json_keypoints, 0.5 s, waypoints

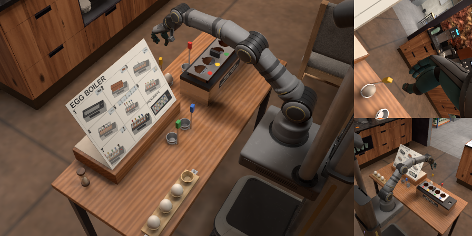R 683 -54 241, 2 -20 -98, 100 9 0, 27, tips 13 20 104, 18 59 105, 4 60 105. Base. Camera -34 925 1180, 35 -54 -77, -84 -54 -1
{"arm": {"points": [680.8, -29.8, 358.5, 659.4, -56.2, 241.0, 706.4, -51.8, 240.9], "thumb": [13.1, 19.6, 104.2], "index": [17.7, 59.3, 104.9], "middle": [3.6, 59.5, 105.1]}, "base": [0.0, 0.0, 0.000]}

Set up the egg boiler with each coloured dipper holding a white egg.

{"arm": {"points": [678.9, -17.3, 293.4, 668.7, -58.6, 178.7, 713.3, -42.3, 178.7], "thumb": [13.0, 19.6, 104.2], "index": [17.7, 59.8, 105.0], "middle": [3.6, 59.1, 105.2]}, "base": [0.2, 0.0, 0.000]}
